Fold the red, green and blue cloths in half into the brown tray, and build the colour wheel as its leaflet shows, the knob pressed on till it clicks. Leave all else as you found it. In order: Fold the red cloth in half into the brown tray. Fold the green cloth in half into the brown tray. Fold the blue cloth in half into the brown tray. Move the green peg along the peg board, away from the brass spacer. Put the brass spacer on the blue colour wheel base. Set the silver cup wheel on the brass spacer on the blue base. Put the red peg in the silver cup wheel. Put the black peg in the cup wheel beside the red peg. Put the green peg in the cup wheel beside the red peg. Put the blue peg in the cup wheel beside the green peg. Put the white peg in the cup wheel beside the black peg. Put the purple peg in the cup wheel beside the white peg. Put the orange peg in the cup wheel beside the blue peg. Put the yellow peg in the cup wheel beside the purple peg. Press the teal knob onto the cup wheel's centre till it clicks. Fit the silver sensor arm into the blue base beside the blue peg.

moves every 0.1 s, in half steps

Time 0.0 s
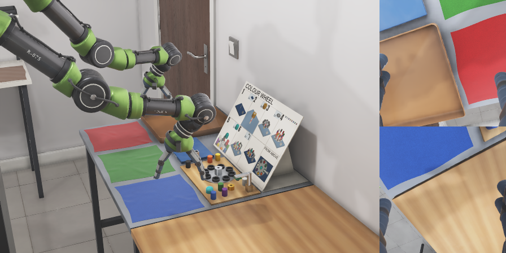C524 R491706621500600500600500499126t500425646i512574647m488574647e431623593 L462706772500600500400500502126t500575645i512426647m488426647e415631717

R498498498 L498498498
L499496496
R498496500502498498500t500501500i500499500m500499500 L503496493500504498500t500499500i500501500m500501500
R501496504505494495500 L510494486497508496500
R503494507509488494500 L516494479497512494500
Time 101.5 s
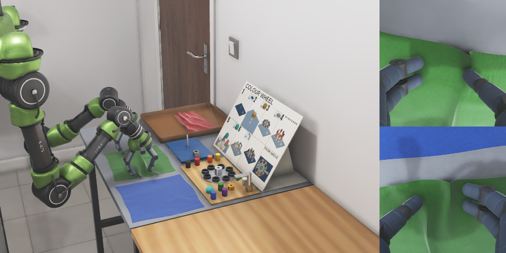C524 R452739692498600499405497469051t500465645i512533646m488533647e382726637 L436739738498600499592502538050t500534646i512467646m488467647e346726732

R506498501t500495500i500505500m500505500 Lt500505500i500494500m500495500
R504500501t500496500i500504500m500504500 L500500500
R502500502 Lt500504500m500496500
Lt500502500
R500498500
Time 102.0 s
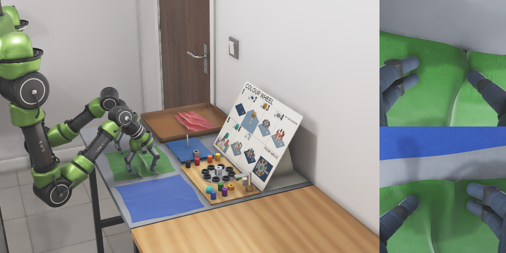C524 R453739692498600499405497469059t500461645i512537646m488538647e382726637 L437739738498600499592502538059t500539646i512463646m488462647e347726732

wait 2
Lt500499500i500501500m500501500
R500500500t500501500i500499500m500499500 L500500500t500497500i500503500m500504500
Ri500500501 L502500502t500496499m500503500
R502500500 L504500501t500497500i500503500m500503500
R502500502i500499500 L507500503t500497500m500502500
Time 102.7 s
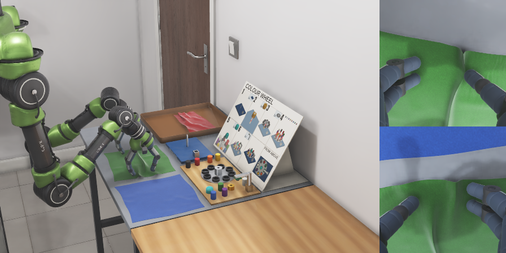C524 R454739692498600499405497469059t500462645i512538647m488537647e383726637 L437739739498600499592502538053t500535645i512465646m488465647e347726733

R502500502500500498500i500499500 L507502503t500493499i500506499m500506499
R502502502t500504500i500496499m500497500 L507502503t500495500i500505500m500505500
Rt500501500i500499500m500499500 L505502503t500496500i500505500m500505500
L504500501t500499500i500500501m500501500
R500500500i500501500 L502500502t500494499i500504500m500505500
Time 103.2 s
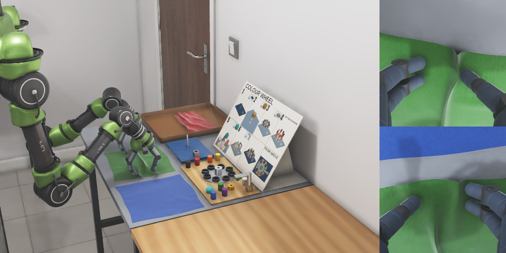C524 R454739693498600499405498469056t500463645i512536647m488536647e383726638 L439739740498600499592502538043t500530645i512470647m488470646e348726733

Lt500498500i500502500m500502500
Lt500493499i500506499m500506499
Lt500502501i500501500m500499500
Li500499500m500499500
hold
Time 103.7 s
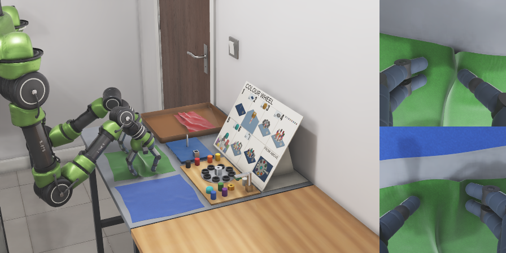C524 R454740693498600499405498469056t500463645i512536647m488536647e383726638 L439739740498600499592502538037t500527645i512473646m488473646e349726733

hold
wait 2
R498502500 L498502498
R498504500 L498506498
R498506498 L500508498
R498506498 L500508500
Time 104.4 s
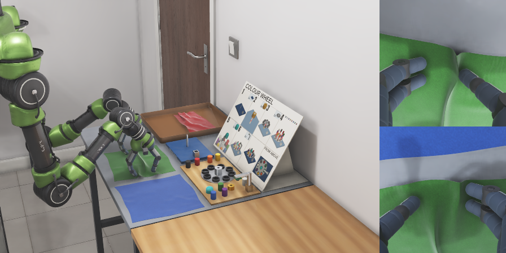C524 R454740693498600499405498469056t500463645i512536647m488536647e383726637 L439741739498600499592502538039t500529646i512472646m488472646e348726733

R498508498 L500508500
R498508500 L498508500
R498508500 L498510498t500501500
L498508498500502500500
R500506500500498500500
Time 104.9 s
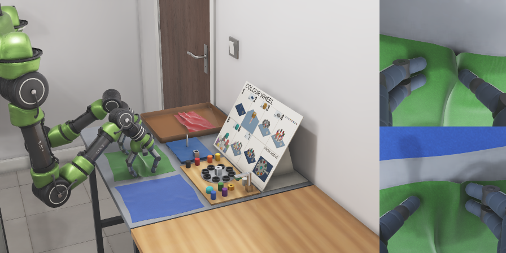C524 R454741693499600499405499469056t500463645i512536646m488536646e382726637 L439741740500600500592501538039t500528645i512472646m488472646e347726733

Rt500500501 Lt500502501
hold
Rt500499501 Li500500501
Lm500499501
Lt500503501
hold
Rt500501500i500497500m500498500
Rt500505499i500496500m500496500 Lt500503501
Rt500510498i500492499m500492499 L498506500
Rt500514497i500489498m500489498
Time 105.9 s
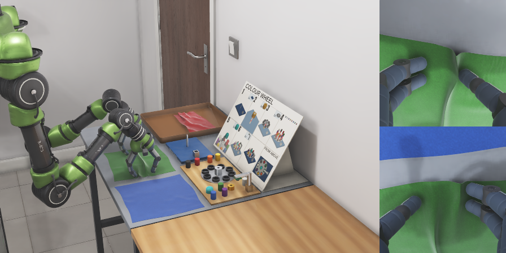C524 R454741693499600499405499468053t500466645i512536646m488536646e382726637 L439741740499600500593501538039t500528645i512472647m488472647e347726733

Rt500515497i500487498m500487498
R500504500t500513497i500487498m500488498
Rt500507499i500490499m500492499 Lt500504501m500499500
Rt500502501i500494500m500495500
R500504500t500498502i500497501m500498501
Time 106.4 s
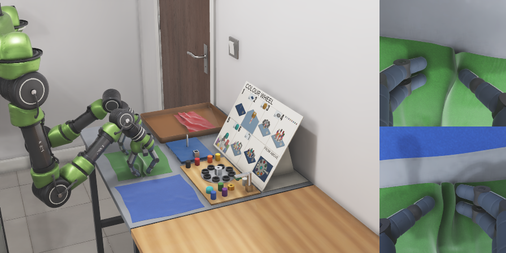C524 R454741693499600499405498468025t500481643i512524645m488523645e382726637 L439741740499600500593501538039t500528645i512472647m488472647e347726733

Rt500497502i500498501
Rt500497502i500499501m500500501 Lm500499500
Lt500504501
Rt500497502i500500501 Li500499500
Rt500495502i500501501m500502501 Lm500501500
Rt500492502i500502501m500504501 Lm500501500
R500506500t500490502i500504501m500505501 Lt500505501
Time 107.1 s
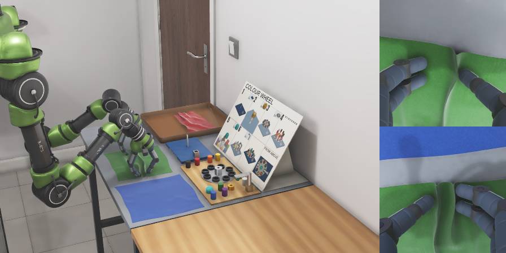C524 R454741693499600499405499468027t500480644i512524646m488523646e382726637 L439741740500600500593500538039t500529645i512472647m488472647e347726733

Rt500489502m500505501
Rt500489502i500505501m500506501
Rt500488501
R500506500t500488501i500505501m500506501
Rt500491502i500503502m500503501 Lt500502500
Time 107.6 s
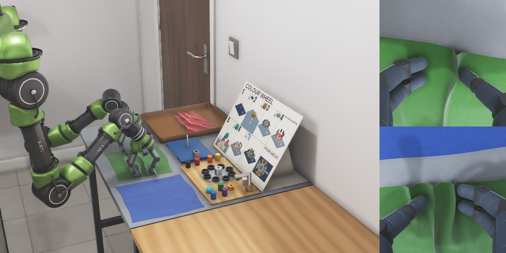C524 R454741693499600499405499468038t500472644i512526646m488527646e382726637 L439741740500600500593500538039t500529645i512472647m488472647e347726733

Rt500496501i500503501 Lt500496499i500504499m500504499
Rt500505500i500497500m500497500 Lt500490497i500507498m500508498
Rt500513497i500492498m500491498 L498508500t500484495i500512497m500513497
Rt500519494i500487496m500485496 Lt500481494i500514496m500514496
R498504498t500519494i500486496m500485496 Lt500485495i500512497m500512497
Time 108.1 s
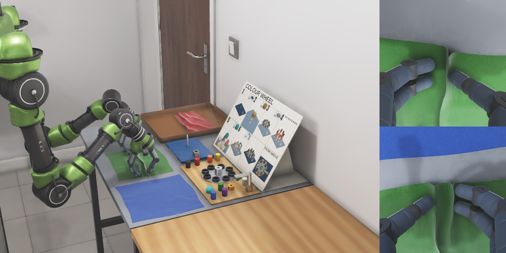C524 R454742693499600499405499468018t500485641i512520644m488518644e382726637 L439742740499600499593501538012t500513640i512484643m488483644e347726733

Rt500513496i500486497m500488497 Lt500490497i500510498m500511498
R500502500t500507498i500490498m500492498 L500502500t500494499m500508499
R498502500t500505500 L498504498t500497501i500504500
R498506498t500502501i500496500m500496500 L498504498t500499502i500502501m500504500
R498508498500500502500i500497501m500497501 L498506498t500500502
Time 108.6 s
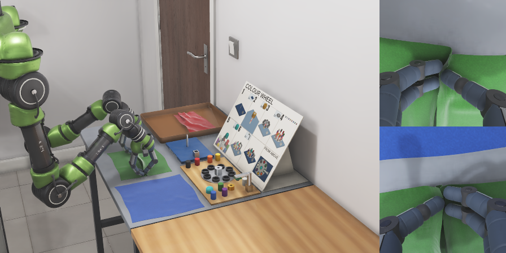C524 R455742693499600499405499468000t500493640i512510642m488509642e382726637 L439742740499600499593501538000t500506640i512491643m488490643e347726733

R498510498 Lm500502501
Rt500504499i500496500m500496500 L500508500498500502500t500499500i500502500m500503500
R498508500t500505499i500495499m500495499 Lt500498500
Rt500507498i500494499m500494499 Lt500496499i500503500m500505500
Rt500508497i500493498m500493498 Lt500492497i500506498m500508498
R498508500t500509497i500492498 L500506500i500508498m500509498
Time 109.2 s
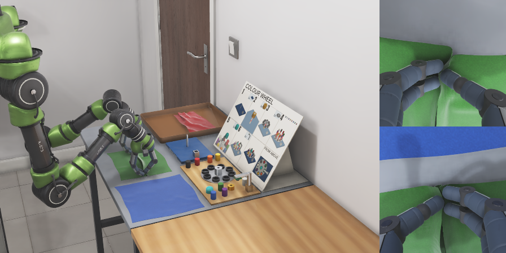C524 R454742693498600499405498468000t500493641i512508643m488508644e382726637 L439742740498600499593502537000t500506641i512492643m488491644e347726733

R500506500t500509496m500492497 Lt500492496m500509497
Lm500509497
Rt500510496i500491497 Li500508497m500509497
L500506500t500492496
Rm500492497
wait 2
R498504500 L500504500
R498502500 L500500500
R498498500t500510495m500491496 L500496500t500491496
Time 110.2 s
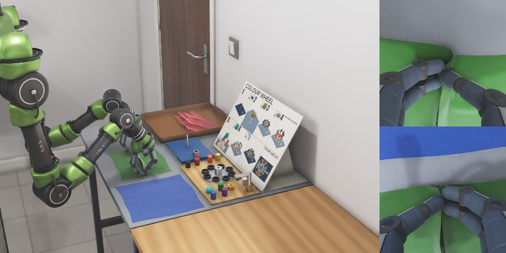C524 R454741693498600499405498468000t500493642i512508644m488507644e382726637 L439742739498600499593502537000t500505641i512493644m488492644e348726733

R498492498 L500490500
R498486498 L498484500i500508497
R498482498t500510496i500491497m500492497 L498480498m500509497
R498478500 L498478498t500491496
R500480500 L498480498i500509497
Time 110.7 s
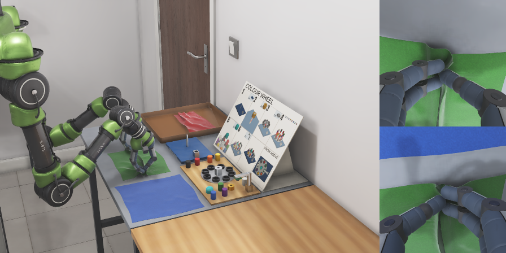C524 R454739693498600499405498468000t500495642i512507644m488506644e383726638 L439739739498600499593502537000t500505641i512493644m488493644e349726733

R500482500t500510495i500491496m500491497 L500482500m500509496
R500484498i500490496 L500484500t500490495
R498486498t500511495m500491496 L498486500t500489495i500509496
R498490498m500491496 L498490500
R498494500
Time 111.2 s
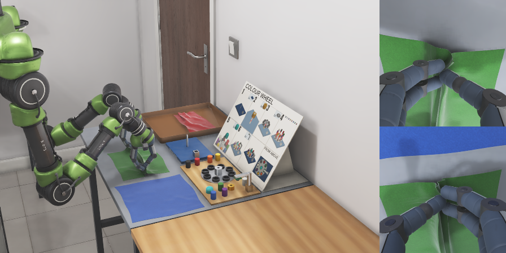C524 R454736693498600499405498468000t500495642i512506645m488505644e385726639 L439735740498600499593502538000t500505642i512494644m488493644e351725733

Lm500510496
Ri500489495m500490496 Li500510496
hold
hold
Rt500512494
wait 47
R498494498 L498494498
R498490498 L498490498
R498482500 L498482498
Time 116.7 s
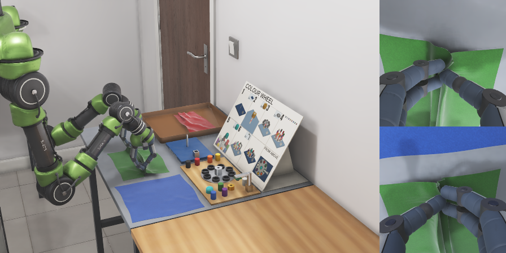C524 R454735693498600499405498468000t500495642i512506645m488505645e385726639 L439735740498600499593502538000t500505642i512494645m488494645e351725733

R500476500 L498476500
R500472500 L498472500
R498470498 L498470500
R498468498 L498470498
R498470500 L500470498
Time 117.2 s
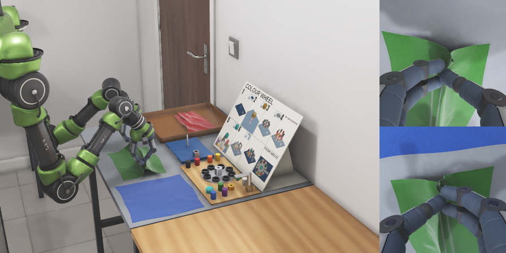C524 R454729693498600499405498468000t500495642i512506645m488505645e388725642 L439729740498600499593502537000t500505642i512494645m488494645e355725733

R498476500 L500476498
R498484500 L498484500
R498490498 L498490500
hold
hold
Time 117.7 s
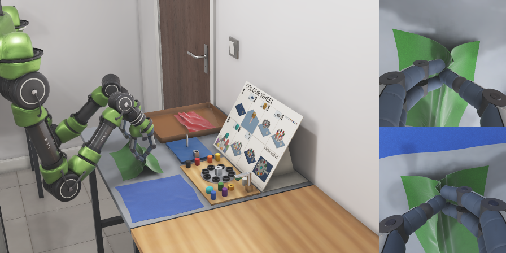C524 R454726693498600499405498468000t500495642i512506645m488505645e389725643 L439726740498600499593502538000t500505642i512494645m488494645e357724733

R500498500
hold
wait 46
R498498498
R498494498 L498494498
R498488498500502498500 L498488498
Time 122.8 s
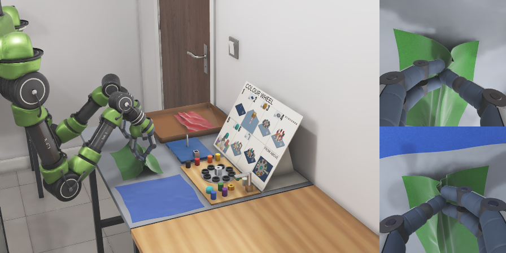C524 R454726693498600499405498468000t500495642i512506645m488505645e389725643 L439726740498600499593502538000t500505642i512494645m488494645e357724733

R498476500 L498476498502500498500
R500464500501502496500 L498464500503500495500
R502452502501504496500 L498452498503500493500
R505442503503504493500 L500444498503500493500
R505440503502504491500 L500440498502500491500
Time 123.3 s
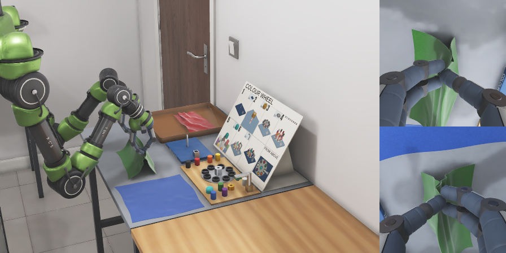C524 R455718693501600500405501470000t500495642i512506645m488505645e393723647 L439718739501600500593499538000t500505642i512494645m488494645e361723733

R507440505504502489500 L502440500504498491500
R513444506503500485500 L507442503506498487500
R522444508505498483500 L516444507507498482500
R530448511507498480500 L524448510507498480500
R535450514507498480500 L531452513509496480500
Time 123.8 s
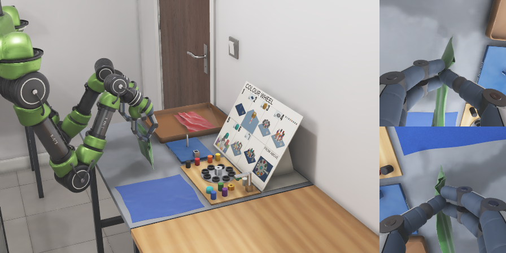C524 R459705695512599504405512470000t500495642i512506645m488505645e398721652 L442705741512599505591487538000t500505642i512494645m488494645e367721732

R537458513507498482500 L533460512507496482500
R533466512505498485500 L531466513505498485500
R524476510504498489500 L524476510504500489500
R516484507502498491500 L515484505503500493500
L507492503
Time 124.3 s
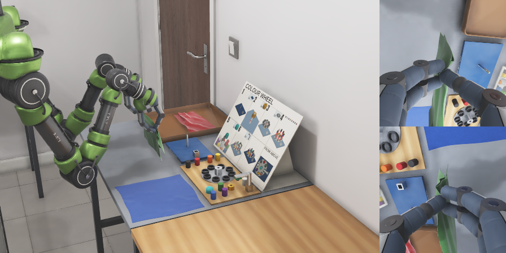C524 R466698698522597508408523470000t500496642i512506645m488505645e402719655 L449699743522597509589477539000t500505642i512494645m488494645e371719732

R502496502502500498500
hold
hold
R498500498
hold
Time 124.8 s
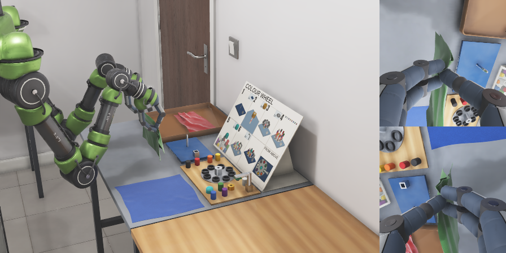C524 R467698698523597508408524470000t500496642i512506645m488505645e402719655 L449698743522597509589476539000t500505642i512494645m488494645e372719732

hold
hold
B500501500
B500507500
B500519500
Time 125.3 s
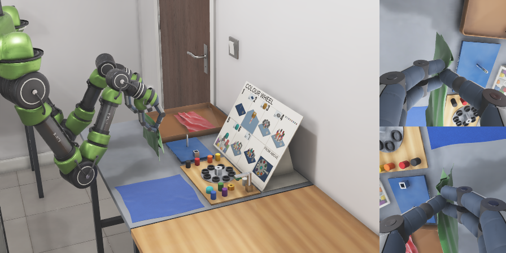C524 R467698698523597509408524470000t500496642i512506645m488505645e401719656 L449698744522597509589476539000t500505642i512494645m488494645e371719733

B500532500
B500543501
B500553501
B500560501
B500564501
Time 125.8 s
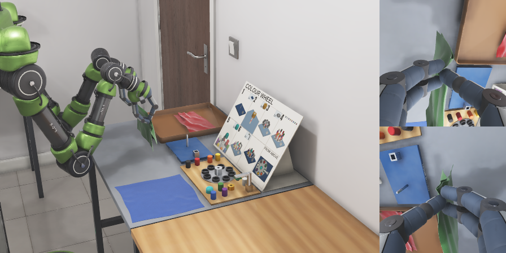C524 R458698721523597508408524470000t500496642i512506645m488505645e393719678 L440698767522597509589476539000t500505642i512494645m488494645e362719755

B500565501
B500564500
B500560500
B500554501
B500546501
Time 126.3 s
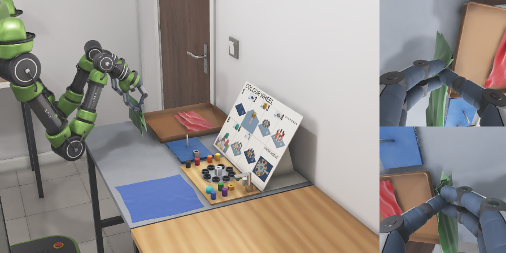C524 R446698753523597508408524469000t500496642i512506645m488505645e381719709 L428698798522597509589476539000t500505642i512494645m488494645e351719786

B500535501
B500523500
B500510500
hold
hold
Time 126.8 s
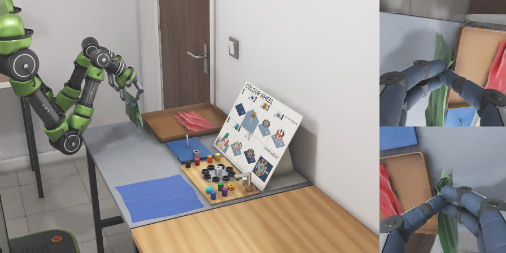C524 R442698762523597508408524469000t500496642i512506645m488505645e377719719 L424698808522597509589476540000t500505642i512494645m488494645e347719795

B500501500
hold
hold
hold
hold
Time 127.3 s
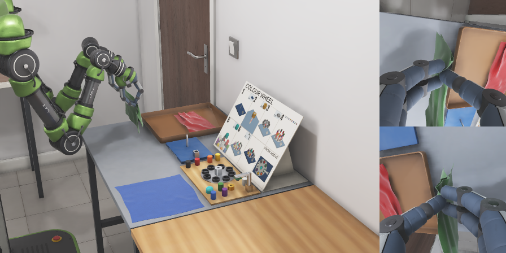C524 R442698763523597508408524469000t500496642i512506645m488505645e377719719 L424698808522597509589476540000t500505642i512494645m488494645e346719796

hold
hold
hold
R502498502 L502498502
R507498503 L507498503
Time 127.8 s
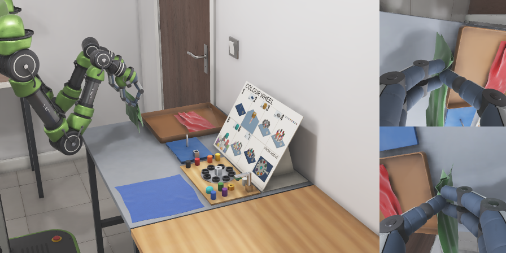C524 R442698763523597508408524469000t500496642i512506645m488505645e377719719 L424698808522597509589476540000t500505642i512494645m488494645e347719796

R517498505500500502500 L518498507
R526500509498500502500 L526498509498500502500
R539498513498500502500 L539498515
R548498518499500504500 L548498518499500504500
R557498520499500504500 L557498522499500504500
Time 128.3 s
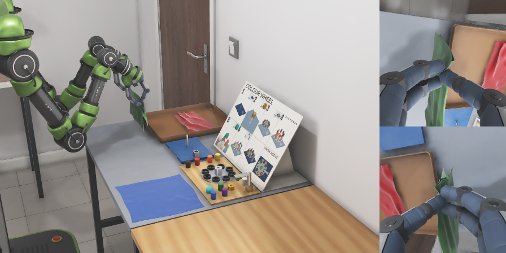C524 R449698765521598508407522469000t500496642i512506645m488505645e382717721 L431698810520598508589478540000t500505642i512494645m488494645e352717797

R563498523499500504500 L563498523499500504500
R565498522499500504500 L566498524499500504500
R566498524499500504500 L568498524499500504500
R566498524499500504500 L568496524497500505500
R568498524499500504500 L566496524
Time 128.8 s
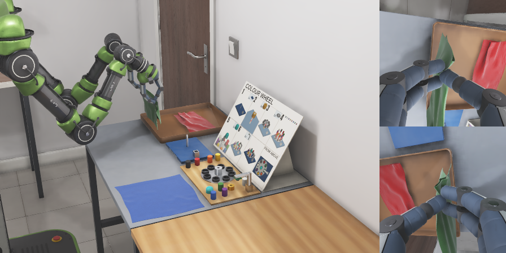C524 R463698770516598506407517469000t500496642i512506645m488505645e391710726 L445698816516598507590483540000t500505642i512494645m488494645e362710800

R568498524499498504500 L566498524499500504500
R566498524499498504500 L566498524499500504500
R567498522499500506500 L568498524497500505500
R568498524499500506500 L568498524497500507500
R570500524498500509500 L570500526497500507500
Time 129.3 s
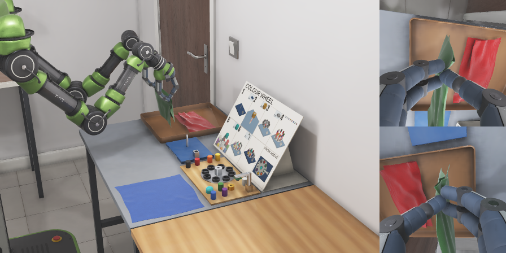C524 R478698776511599505406512468000t500496642i512506645m488505645e402702730 L460698821511599505591488540000t500505642i512494645m488494645e373701804

R570502526498500509500 L570500526498500509500
R570504526496500511500 L570502526496500509500
R570504526498500509500 L570504526496500509500
R568506524498500509500 L566506524496500509500
R563508523498500509500 L561508523496500509500
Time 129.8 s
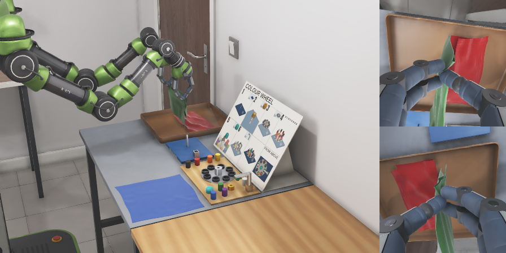C524 R492700781504600502405504468000t500496642i512506645m488505645e413689735 L474699827504600502591495541000t500505642i512494645m488494645e384688808

R553514521497500507500 L553514521
R544520516 L544522518498500502500
R533526512 L533528512
R524528510 L524528510
R515522505 L515522505
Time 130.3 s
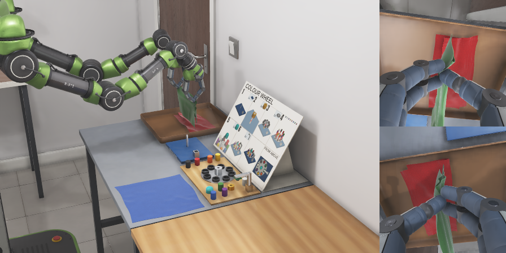C524 R504705786500600500405500468000t500496642i512506645m488505645e418680737 L486705831500600500591500541000t500505642i512494645m488494645e390679810

R509518502 L509516504
R502510502 L502510502
R498506500 L500506500
R496506499 L496506499
R496510499 L496510499
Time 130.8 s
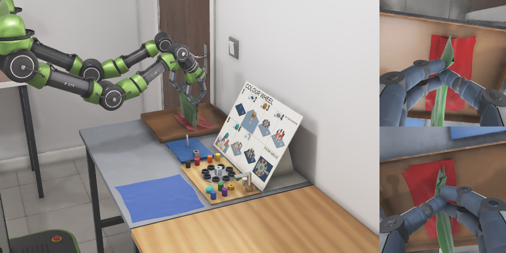C524 R505708786500600500405500468000t500496642i512506645m488505645e418680737 L487707832500600500591500541000t500505642i512494645m488494645e390679810

R493514497 L493512497
R493516497 L493514497
R491514496 L491514496
R489512496 L489512496
R487510494 L487512494
